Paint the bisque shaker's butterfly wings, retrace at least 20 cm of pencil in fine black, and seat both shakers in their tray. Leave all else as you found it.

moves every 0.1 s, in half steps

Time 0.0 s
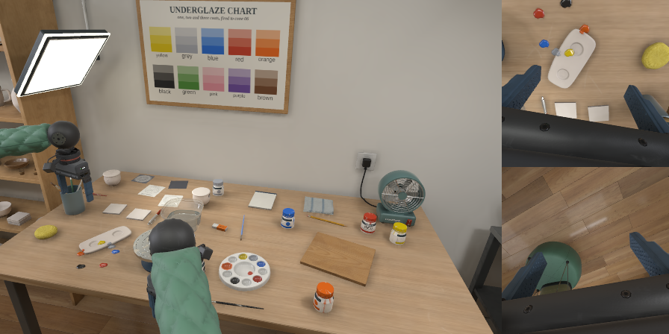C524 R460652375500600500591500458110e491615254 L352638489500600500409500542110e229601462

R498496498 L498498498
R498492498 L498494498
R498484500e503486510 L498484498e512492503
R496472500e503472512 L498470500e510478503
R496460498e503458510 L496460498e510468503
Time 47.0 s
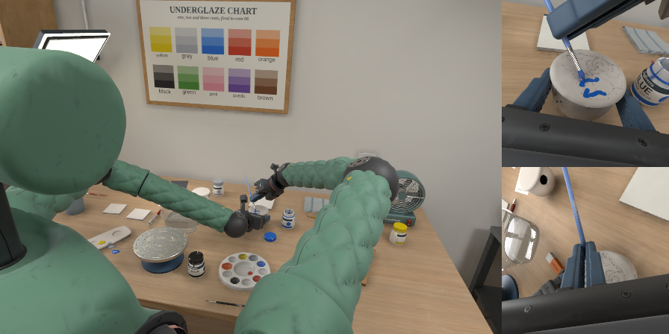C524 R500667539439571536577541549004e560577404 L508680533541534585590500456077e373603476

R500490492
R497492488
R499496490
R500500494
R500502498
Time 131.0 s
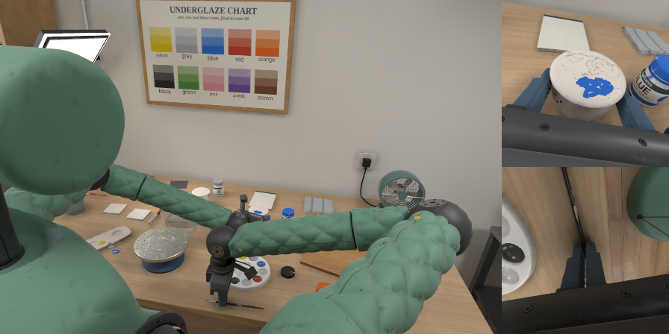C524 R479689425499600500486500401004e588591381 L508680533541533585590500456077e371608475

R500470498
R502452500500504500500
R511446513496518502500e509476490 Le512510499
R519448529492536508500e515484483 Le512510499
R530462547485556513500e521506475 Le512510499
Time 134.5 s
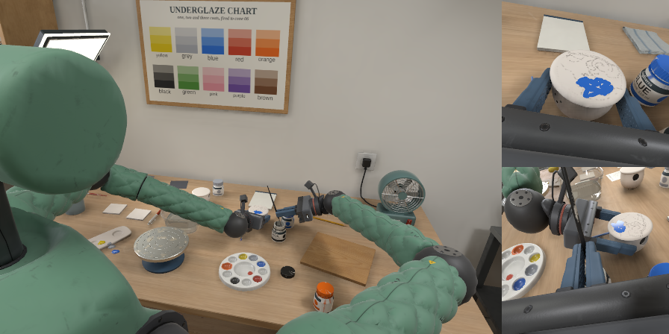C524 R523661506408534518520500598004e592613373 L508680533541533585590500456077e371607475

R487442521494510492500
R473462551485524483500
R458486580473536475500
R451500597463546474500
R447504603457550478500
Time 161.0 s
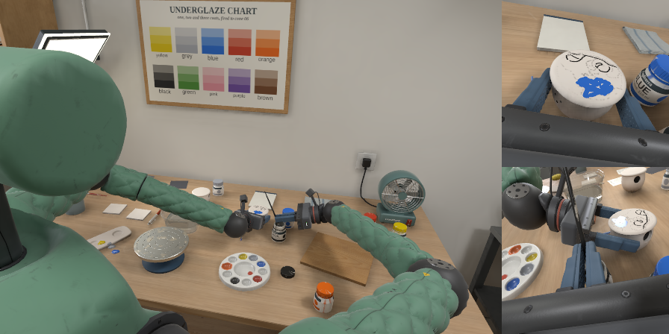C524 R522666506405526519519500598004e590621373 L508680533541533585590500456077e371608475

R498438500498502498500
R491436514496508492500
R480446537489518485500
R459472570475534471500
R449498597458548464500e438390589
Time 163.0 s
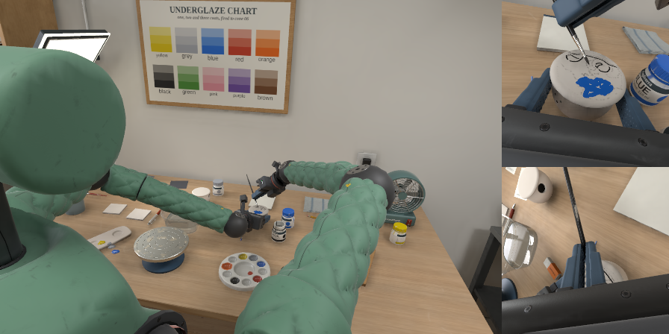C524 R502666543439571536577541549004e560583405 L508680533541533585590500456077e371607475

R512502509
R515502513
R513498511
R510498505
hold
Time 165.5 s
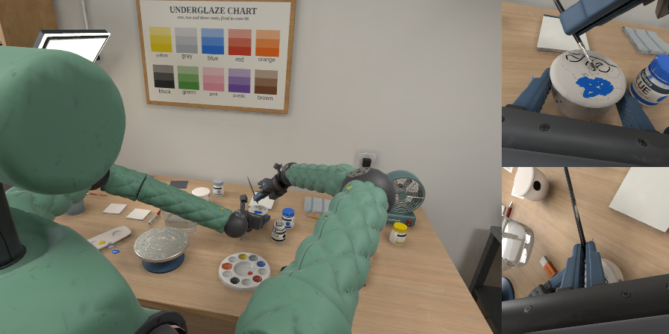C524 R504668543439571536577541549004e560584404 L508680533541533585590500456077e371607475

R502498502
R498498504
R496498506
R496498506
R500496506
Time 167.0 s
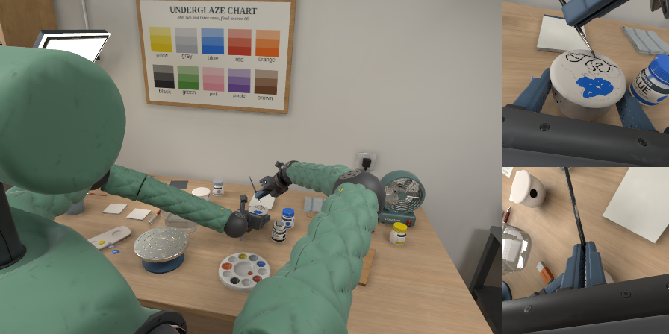C524 R506667547439571536577541549004e556587407 L508680533541533585590500456077e371607475

R502470496
R500460496
R500452498
R500466498
hold
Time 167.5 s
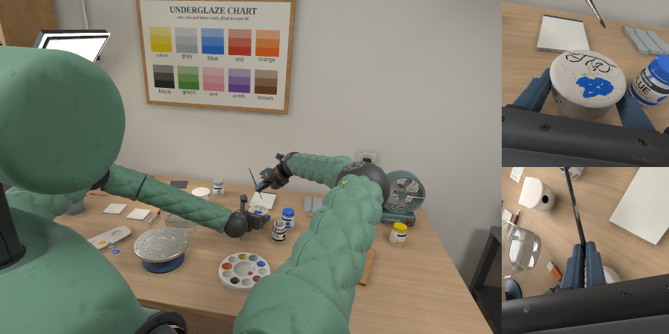C524 R506659547440571536577541549004e557581406 L508680533541533585590500456077e371608475

R502496498
hold
hold
R500496496
R503496490504496500500
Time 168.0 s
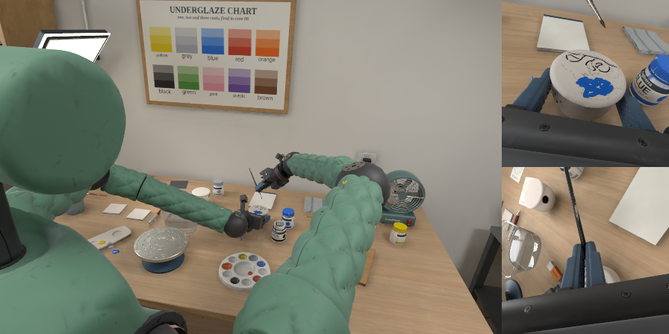C524 R506659547439571536577541549004e557581406 L508680533541533585590500456077e371607475

R507496480510490497500
R518494457522478499500
R528492426540462500500
R541490404554450507500
R545488390559444517500
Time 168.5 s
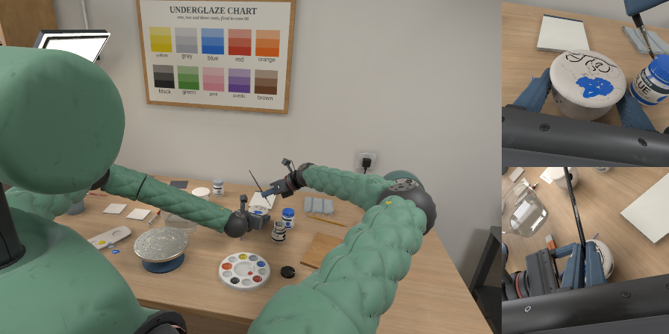C524 R513657530426557537556519581004e577588392 L508680533541534585590500456077e371607475

R544486384553446527500
R538486388546450536500
R533500402536458536500
R523522435519472527500
R510540465509484516500
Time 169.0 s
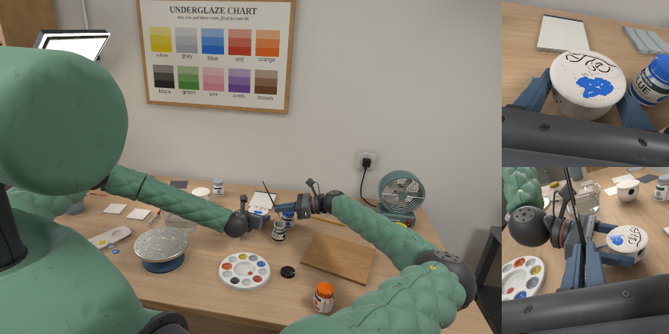C524 R522659507405525520521500598004e592616373 L508680533541534585590500456077e370608475

R501554486
R498550496
R498532498
R500520498
R500506498
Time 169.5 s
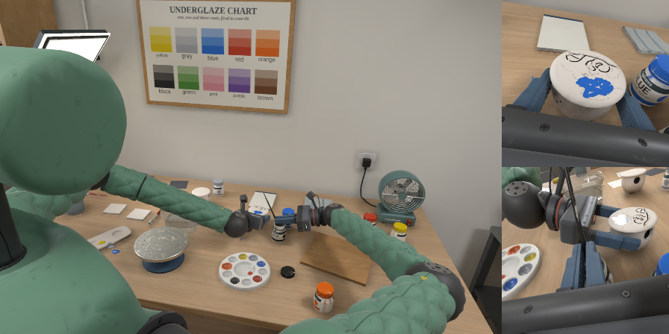C524 R522669506405523519519500598004e589624373 L508680533541534585590500456077e371607475

R500494498
R498484498
R500468498
R500448498
R496438508498504496500
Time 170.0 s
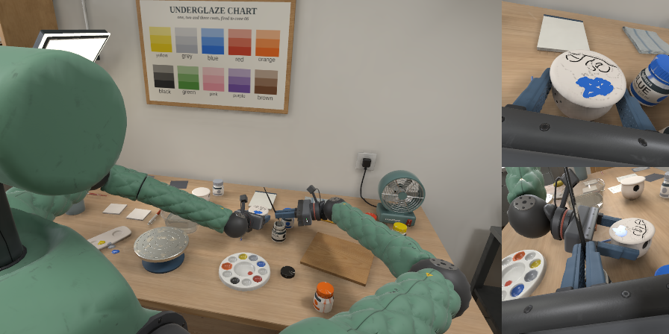C524 R522661506405524519520500598004e591621372 L508680533541534585590500456077e371608475

R491440524493512488500e495448524
R481458555481526477500
R468488588464542464500
R461510608448554461500
R461514610440560469500
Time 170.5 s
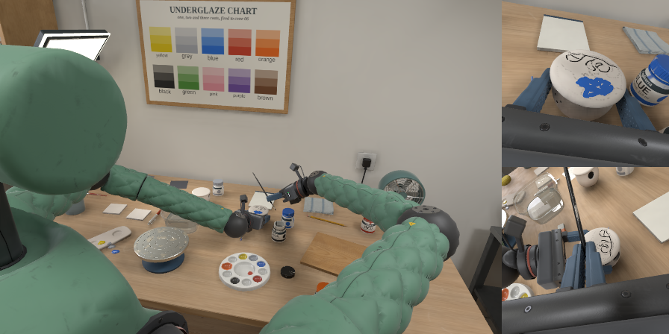C524 R515657527424555536553520582004e585596385 L508680533541533585590500456077e371608475

R467514600441558483500
R472514582448550495500
R481518555462538500500
R489524525480520501500
R500524504494508500500
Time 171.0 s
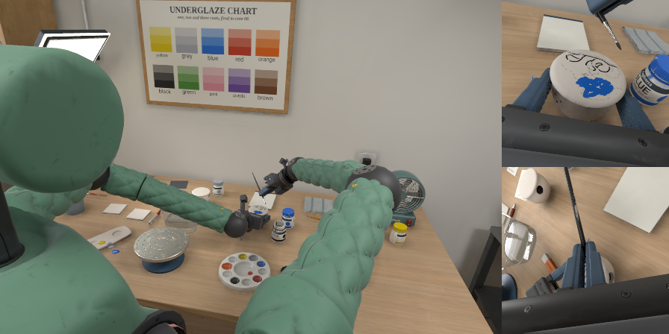C524 R510663543439571536577541549004e563582403 L508680533541533585590500456077e371607475

R500520498
R500512496
R498508496
R500502496
hold
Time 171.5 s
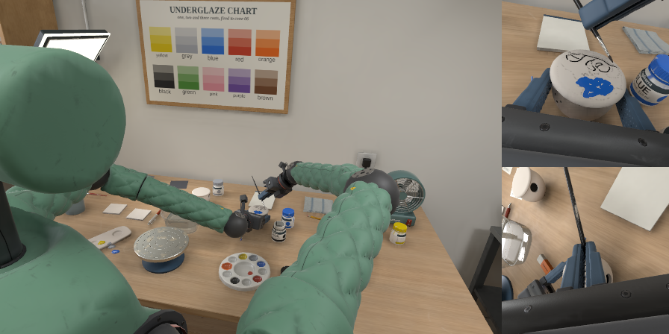C524 R509666543440571536577541549004e562584403 L508680533541533585590500456077e371607475

hold
R500496498
hold
R502500498
R504502500
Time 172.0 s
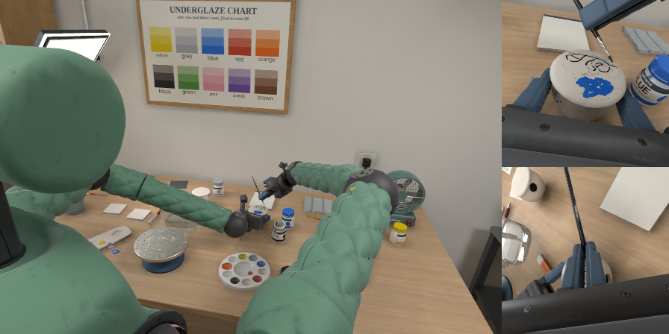C524 R509667543440571536577541549004e562585404 L508680533541533585590500456077e371607475

R502504500
R502502500
R502502498
hold
R500500494
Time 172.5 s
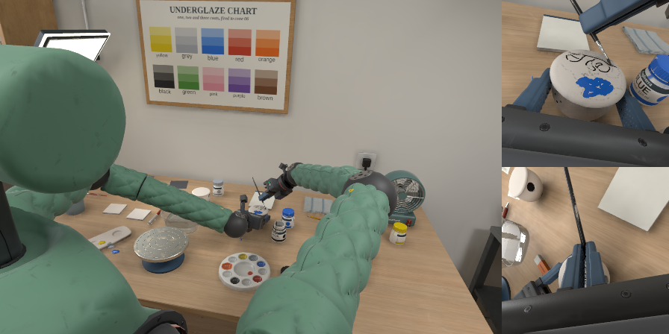C524 R510668544440571536577541549004e561586404 L508680533541533585590500456077e371607475

R500498492
R499498490
R497498488
R495498488
R496498490
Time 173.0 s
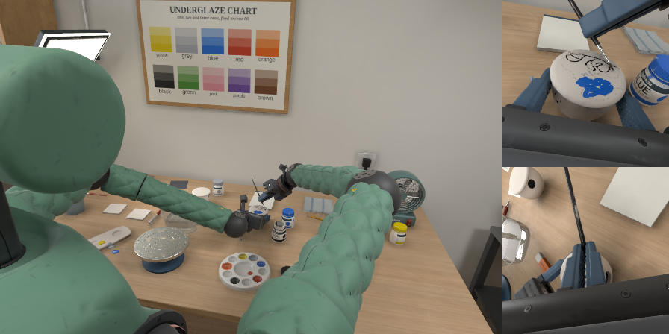C524 R509668542440571536577541549004e563585403 L508680533541533585590500456077e371607475

R494498492
R492498494
R490498495
R490498495
R492498494
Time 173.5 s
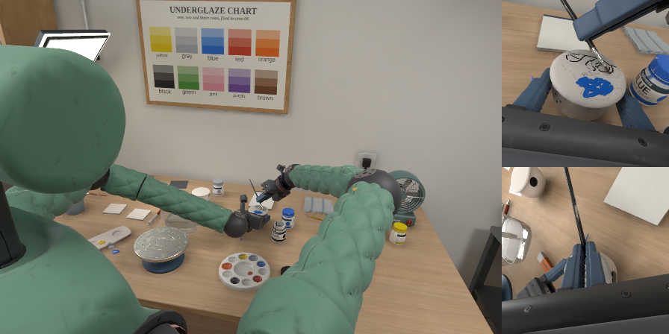C524 R507668541440571536577541549004e563584403 L508680533541533585590500456077e371607475

R494498496
R496498494
hold
R500498494
R502498492
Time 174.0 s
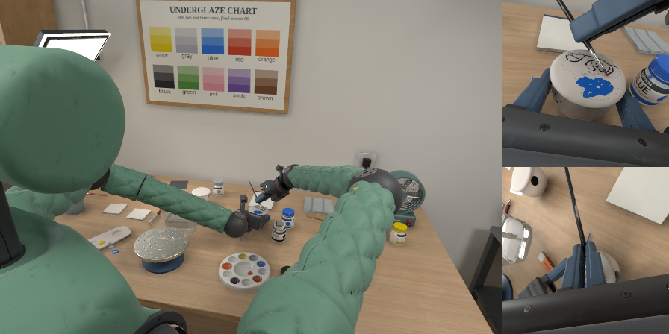C524 R506668540440571536577541549004e563584403 L508680533541533585590500456077e371607475

R506498492
R508498492
R510498494
R510498496
R510498497
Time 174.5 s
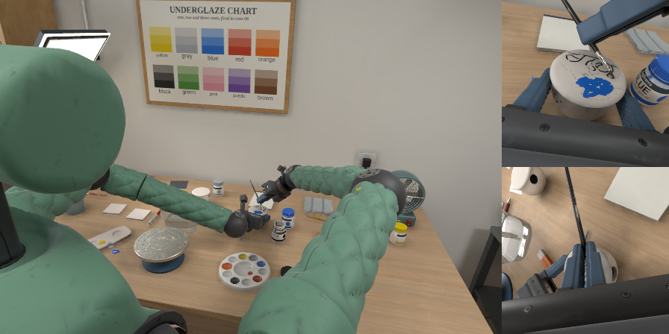C524 R508668539439571536577541549004e565584402 L508680533541533585590500456077e371607475

R510498497
R510498497
R510498497
R510498499
R510498501
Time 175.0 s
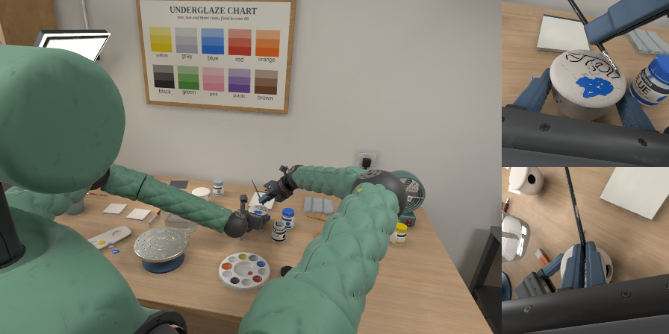C524 R510668539439571536577541548004e565584401 L508680533541533585590500456077e371607475

R508498504
R506498504
R502498506
R500498506
R498496506
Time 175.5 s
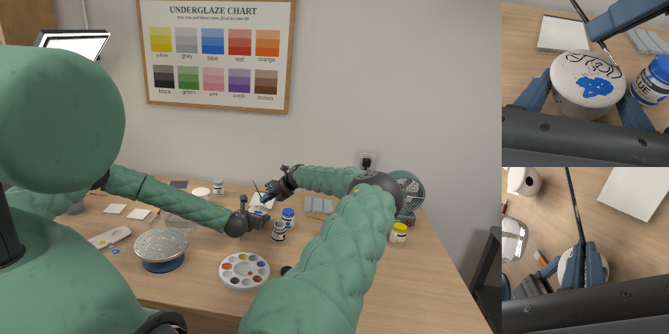C524 R511669541440571536577541548004e564585402 L508680533541534585590500456077e371607475

R498492502
R498486500
R500474498
R502462498
R502452496
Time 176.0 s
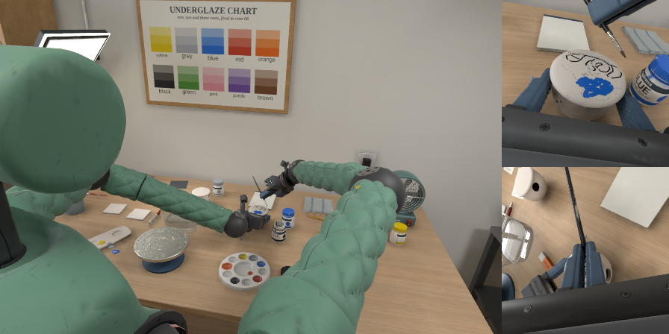C524 R511663542440571537577541549004e564583402 L508680533541533585590500456077e371607475

R500460496
R500478498
hold
hold
hold
